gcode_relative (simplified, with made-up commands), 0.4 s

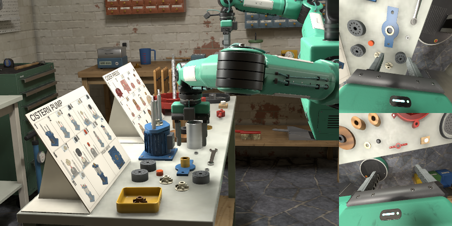R 431 -546 322, 0 0 -100, 0 -100 0, 110. L 494 213 110, 1 1 -100, -100 -1 -1, 66. Base. Camera 294 1576 521, 19 -96 -23, -98 -18 -4

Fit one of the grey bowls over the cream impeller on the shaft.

T1 G91 G1 X0.0 Y0.4 Z0.2
T2 G91 G1 X-27.3 Y35.5 Z-45.0
